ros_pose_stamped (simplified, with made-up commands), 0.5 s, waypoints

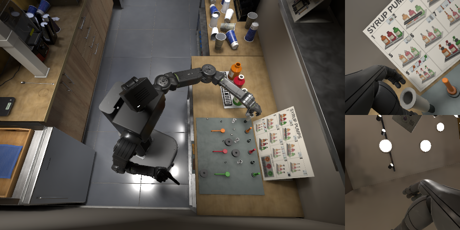R 353 -245 372, 80 -18 57, -57 3 82, 81, tips 13 -10 103, 18 89 104, 3 90 105, -11 90 102, -24 88 86. L 660 386 146, 0 -1 -100, -91 -41 1, 56, tips 13 -4 105, 20 -73 105, 5 -73 106, -8 -33 56, -18 -33 50. Base. Camera 396 -308 1275, -19 37 -91, 91 42 -1
right_pose: {position: {x: 0.3527, y: -0.2446, z: 0.3716}, orientation: {x: 0.377, y: 0.273, z: 0.587, w: 0.662}}
right_gripper: {position: 0.0806}
right_thumb: {thumb_x: 0.0125, thumb_y: -0.0104, thumb_z: 0.1033}
right_index: {index_x: 0.0177, index_y: 0.0891, index_z: 0.1042}
right_middle: {middle_x: 0.0033, middle_y: 0.0897, middle_z: 0.1053}
right_ring: {ring_x: -0.0105, ring_y: 0.0900, ring_z: 0.1022}
right_little: {little_x: -0.0237, little_y: 0.0879, little_z: 0.0857}
left_pose: {position: {x: 0.6599, y: 0.3864, z: 0.1458}, orientation: {x: 0.840, y: -0.542, z: 0.002, w: 0.004}}
left_gripper: {position: 0.0564}
left_thumb: {thumb_x: 0.0128, thumb_y: -0.0039, thumb_z: 0.1046}
left_index: {index_x: 0.0198, index_y: -0.0725, index_z: 0.1053}
left_middle: {middle_x: 0.0048, middle_y: -0.0731, middle_z: 0.1055}
left_ring: {ring_x: -0.0083, ring_y: -0.0335, ring_z: 0.0556}
left_little: {little_x: -0.0180, little_y: -0.0330, little_z: 0.0501}
base: {forward: 0.0000, left: 0.0000, turn_left: 0.000}

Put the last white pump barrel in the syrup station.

right_pose: {position: {x: 0.3528, y: -0.2444, z: 0.3717}, orientation: {x: 0.377, y: 0.273, z: 0.587, w: 0.662}}
right_thumb: {thumb_x: 0.0125, thumb_y: -0.0103, thumb_z: 0.1033}
right_index: {index_x: 0.0178, index_y: 0.0890, index_z: 0.1043}
right_middle: {middle_x: 0.0033, middle_y: 0.0896, middle_z: 0.1053}
right_ring: {ring_x: -0.0106, ring_y: 0.0899, ring_z: 0.1022}
right_little: {little_x: -0.0237, little_y: 0.0878, little_z: 0.0858}
left_pose: {position: {x: 0.6598, y: 0.3862, z: 0.1249}, orientation: {x: 0.841, y: -0.542, z: 0.002, w: 0.004}}
left_gripper: {position: 0.0408}
left_thumb: {thumb_x: 0.0128, thumb_y: -0.0111, thumb_z: 0.1046}
left_index: {index_x: 0.0198, index_y: -0.0631, index_z: 0.1053}
left_middle: {middle_x: 0.0055, middle_y: -0.0637, middle_z: 0.1056}
left_ring: {ring_x: -0.0084, ring_y: -0.0338, ring_z: 0.0549}
left_little: {little_x: -0.0178, little_y: -0.0330, little_z: 0.0503}
